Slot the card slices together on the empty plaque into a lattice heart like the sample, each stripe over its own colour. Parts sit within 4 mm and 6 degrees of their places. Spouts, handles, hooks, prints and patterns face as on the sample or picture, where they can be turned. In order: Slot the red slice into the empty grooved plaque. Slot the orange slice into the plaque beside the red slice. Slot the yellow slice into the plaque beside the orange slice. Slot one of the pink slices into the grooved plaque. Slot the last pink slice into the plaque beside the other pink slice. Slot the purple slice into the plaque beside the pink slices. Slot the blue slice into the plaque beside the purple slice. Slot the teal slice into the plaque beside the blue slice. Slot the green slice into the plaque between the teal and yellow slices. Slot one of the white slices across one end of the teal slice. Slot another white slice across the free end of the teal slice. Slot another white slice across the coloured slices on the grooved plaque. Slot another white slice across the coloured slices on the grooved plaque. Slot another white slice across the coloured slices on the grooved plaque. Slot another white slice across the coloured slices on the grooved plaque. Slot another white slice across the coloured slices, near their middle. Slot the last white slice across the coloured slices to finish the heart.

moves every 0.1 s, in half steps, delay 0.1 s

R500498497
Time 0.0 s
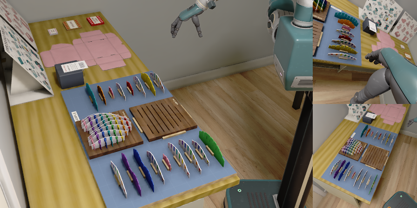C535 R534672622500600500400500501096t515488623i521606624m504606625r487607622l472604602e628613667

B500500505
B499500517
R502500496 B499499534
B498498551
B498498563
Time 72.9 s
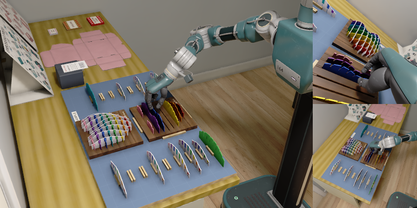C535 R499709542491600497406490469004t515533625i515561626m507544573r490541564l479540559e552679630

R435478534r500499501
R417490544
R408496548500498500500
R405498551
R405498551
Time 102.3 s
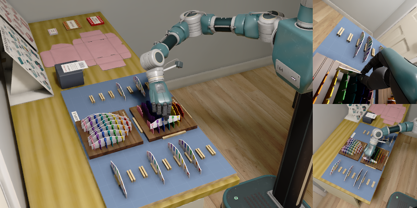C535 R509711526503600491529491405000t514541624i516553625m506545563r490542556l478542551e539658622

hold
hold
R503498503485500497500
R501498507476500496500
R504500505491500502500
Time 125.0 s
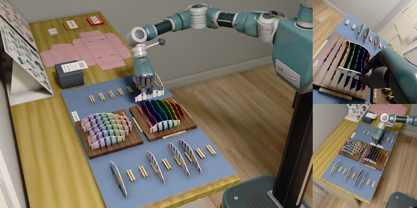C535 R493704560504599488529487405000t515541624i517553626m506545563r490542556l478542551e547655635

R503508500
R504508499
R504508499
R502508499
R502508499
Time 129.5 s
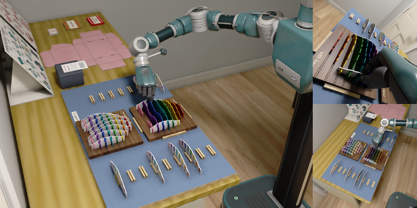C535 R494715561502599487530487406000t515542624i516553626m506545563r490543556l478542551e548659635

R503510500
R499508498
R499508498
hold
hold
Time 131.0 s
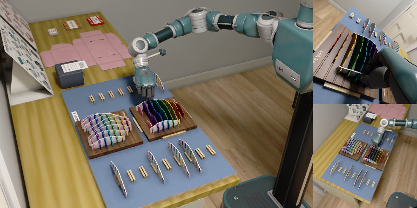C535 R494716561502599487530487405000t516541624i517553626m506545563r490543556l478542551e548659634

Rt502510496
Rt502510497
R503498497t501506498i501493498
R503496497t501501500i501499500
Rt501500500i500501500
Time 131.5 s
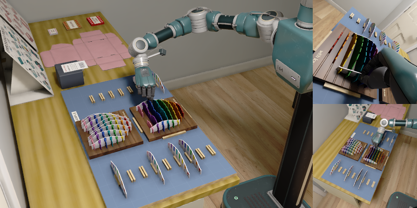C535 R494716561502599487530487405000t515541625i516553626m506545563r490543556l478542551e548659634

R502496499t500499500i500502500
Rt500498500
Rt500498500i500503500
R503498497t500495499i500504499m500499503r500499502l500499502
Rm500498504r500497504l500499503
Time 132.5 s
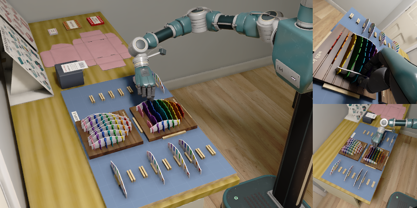C535 R494716560502599487530487405002t515535624i516559626m506544571r490540562l478540556e548659634

R503480500m500500502r500500502
R502464499t500499501i500502500m500500502r500500502l500500502
R503448497r500500502
R504444492500508500500i500501500r500500502
R505462481500520500500l501499501
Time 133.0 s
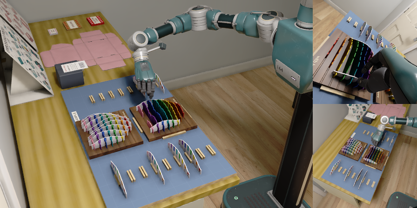C535 R494707560502599487530487405004t515534625i516560626m506544574r490540565l478540559e548657635

R506484462500532500500
R506498441500538500500
R507500425500540500500e492492493
R508500417500540500500
R509498416500542500500
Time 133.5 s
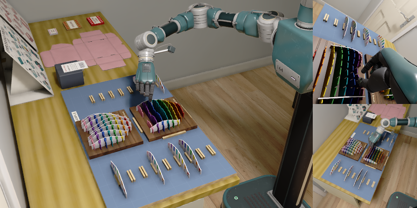C535 R494704547499599488500488401004t515533625i516560626m506544574r490540566l479539560e549655636

R509498416500542500500
R509496416498542501500
R509498413497542500500
R509498413497542500500
R508498414500542500500
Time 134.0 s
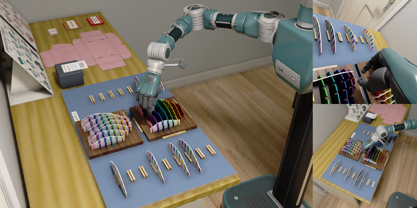C535 R496704525495599488464487408004t515533625i516560626m506544574r490540566l479539560e543654629

R509498416500542500500
R508498414500542500500
R508498414498542501500e466510417
R508498414498542501500e469510407
R508498414498542501500
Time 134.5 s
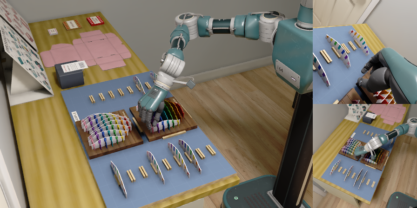C535 R497704503491599491433487427004t515533625i516560626m506544574r490540566l479539560e533656610

R508500414500542500500
R509506416500542500500
R510516420500542500500
R509524431500540500500
R507522451498534501500
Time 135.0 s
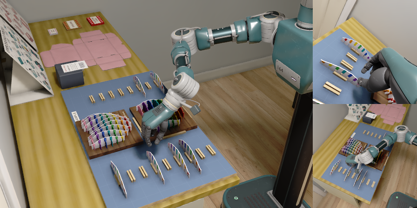C535 R499706482489599494411488456004t515533625i516560626m506544574r490540566l479539560e529661583

R505516471498526501500
R503508487500514500500
hold
hold
R503498500
R503502500e499494498
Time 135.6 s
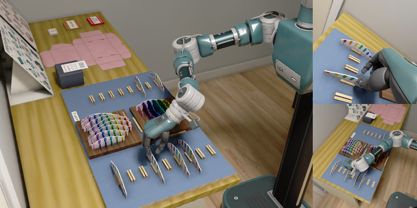C535 R499709477489599496405488471004t515533625i516560626m506544574r490540566l479539560e530664570

R504514502
R504526502
R506530501
R503524497t500506500i501495500
R503516497i501494500
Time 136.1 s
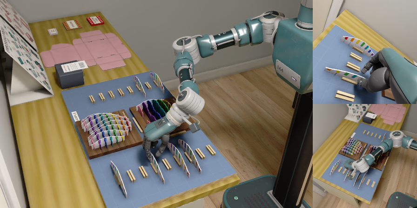C535 R500714477489599496405488471004t515533625i516560626m506544574r490540566l479539560e530665571

R503510500t500506500i501494500
R503504500t499506499i500494499
Rt500505498i500495498l500500499
Rt500509497i501491497m500500497r500500497l500500498
Rt501509497l501500497
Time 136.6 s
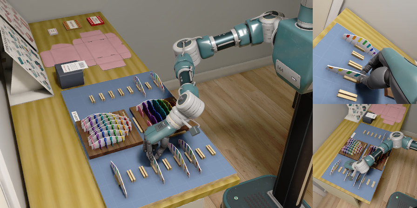C535 R500716477489599496405488471000t515540625i516554626m506544574r490540566l479539560e531667571

Rm500500497r500500497
Ri501491497m500500497r500500497l501501497
Rm500500497r500500497
Rm500500497r500500497l500500498
R503488500m500500497r500500497l500500498
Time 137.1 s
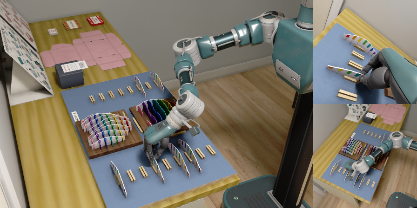C535 R500716477489599496405488471000t515541624i516553626m506544569r490540561l479540555e531667571

R503472500500496500500
R503444507500486500500m500500497r500501497l500501498
R505418519500472500500e485452545
R506412536500464500500m500500497l500501498
R509428547500460500500
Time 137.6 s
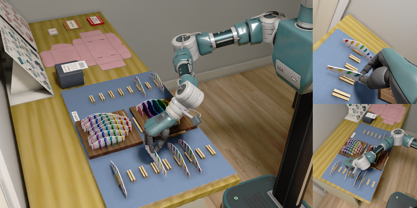C535 R500706479489599494409488461000t515541624i516553626m506544565r491541558l479540553e529661576

R510456551500460500500m500501498r499501499l500501499
R509480552500460500500
R507496551500460500500
R509500552500460500500r500502499
R510500551500460500500
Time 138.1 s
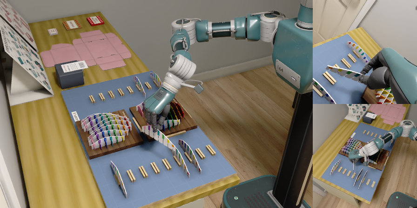C535 R502696492491599491428487432000t515541624i516553626m506545563r490542556l478541551e529656597

R510500551500460500500
R509500552500460500500
R509500552500460500500
R509500552500460500500
R510500551500460500500
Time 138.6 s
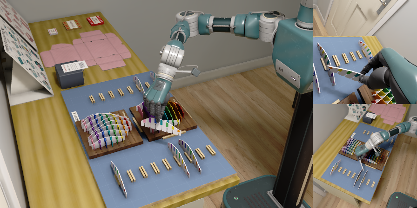C535 R504696506495599488457487411000t515541624i516553626m506545563r490543556l478542551e534654614

R509500552502460499500
R509498552502460499500e519496536
R510500551500460500500
R510500551500460500500
R510502551500458500500
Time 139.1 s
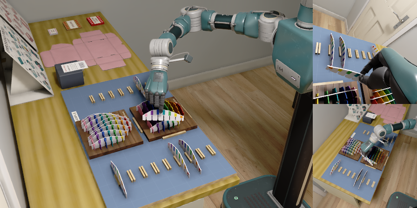C535 R505696519499599487490487401000t515541624i516553626m506545563r490543556l478542551e540654624

R509504549500458500500
R507506538500462500500
R506508523503466500500
R506506511503476500500
R505504503500488500500
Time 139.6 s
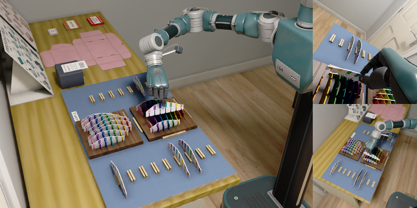C535 R507697530504599487524487404000t515541624i516553626m506545563r490543556l478542551e541656626

hold
hold
R502498499
R502500499503502500500
R502502499504502499500
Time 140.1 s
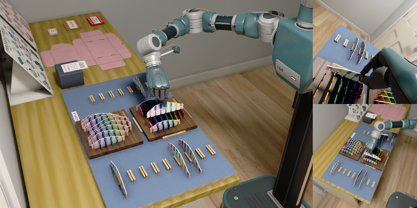C535 R507698531504599488529487405000t515541624i516553626m506545563r490543556l478542551e541657626

R502504499
R502508499503500500500
R502510499
R503508497
R504508499
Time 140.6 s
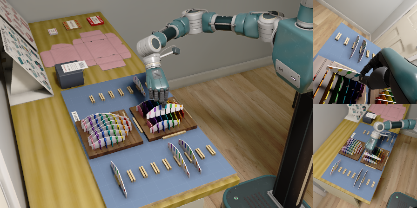C535 R507700531505599490529489405000t515541624i516553626m506545563r490543556l478542551e541657625

R504508499
R503506500
R502502499
hold
hold
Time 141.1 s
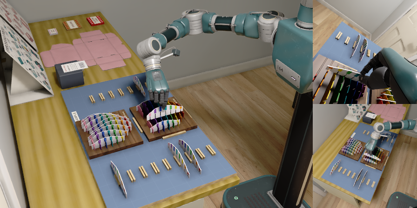C535 R507701531505599490529489405000t515541624i516553626m506545563r490543556l478542551e541658625

hold
hold
hold
Rt502509497
hold
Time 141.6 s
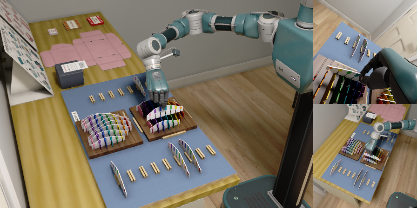C535 R507701531505599490529489405000t515541624i516553626m506545563r490543556l478542551e541658625

hold
hold
hold
hold
hold
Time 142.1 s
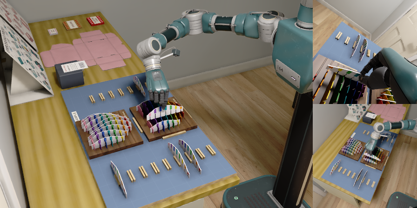C535 R507701531505599490529489405000t515541624i516553626m506545563r490543556l478542551e541658625

hold
hold
hold
hold
hold
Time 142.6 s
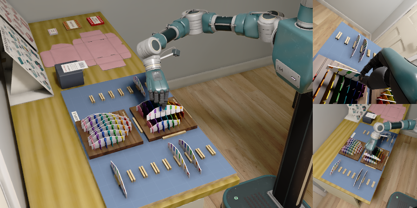C535 R507701531505599490529489405000t515541624i516553626m506545563r490543556l478542551e541658625

R503500497498500501500
R503502497
R503506500
R503508500
R503508500
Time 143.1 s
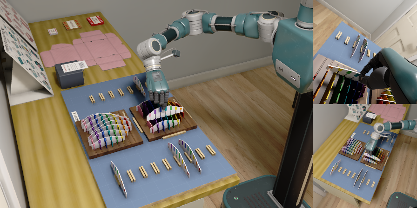C535 R507702531504599489529488405000t515541624i516553626m506545563r490543556l478542551e541658625

R502508499
R502510499
hold
R504502499
hold
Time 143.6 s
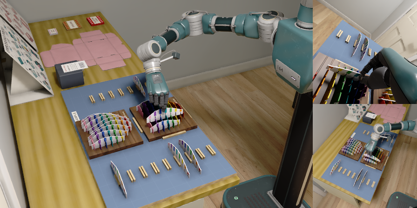C535 R507705531504599489529488405000t515541624i516553626m506545563r490543556l478542551e541659625

hold
hold
hold
hold
hold
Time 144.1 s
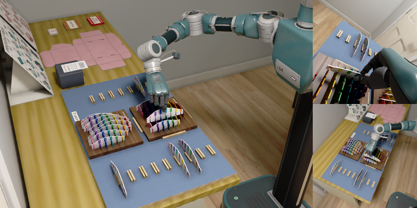C535 R507705531504599489529488405000t515541624i516553626m506545563r490543556l478542551e541659625

R502500499
hold
R502504499
R502508499
R503510497
